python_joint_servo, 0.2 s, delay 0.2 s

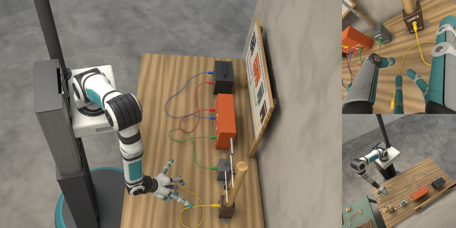R joints 73 54 125 98 50 3, 355 -314 132, 76 11 -65, -64 -6 -76, 40, tips 0 -28 146, 112 -36 130, 16 23 146, -17 22 146, -113 -37 129. Torso joints 874. Base. Camera 84 -1006 1600, 18 59 -79, 97 -24 5
arm.servo_j([1.271, 0.939, 2.181, 1.714, 0.866, 0.057])
arm.gripper.move(0.040)
arm.move_thumb(0.000, -0.028, 0.146)
arm.move_index(0.112, -0.036, 0.130)
arm.move_middle(0.016, 0.023, 0.146)
arm.move_ring(-0.017, 0.022, 0.146)
arm.move_little(-0.113, -0.037, 0.129)
torso.move(0.874)
base.move(0.000, 0.000, 0.000)

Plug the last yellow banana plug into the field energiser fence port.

arm.servo_j([1.322, 0.954, 2.136, 1.381, 0.909, 0.056])
arm.move_index(0.114, -0.037, 0.128)
